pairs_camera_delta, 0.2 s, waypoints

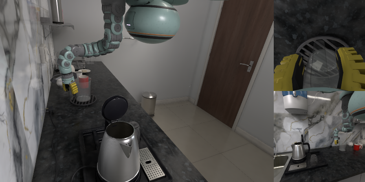R -420 -2 986, 0 87 49, -86 -25 45, 49. Camera 530, 8 -92 -39

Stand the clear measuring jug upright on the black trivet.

position x=+0 y=-8 z=-3 grip=+12
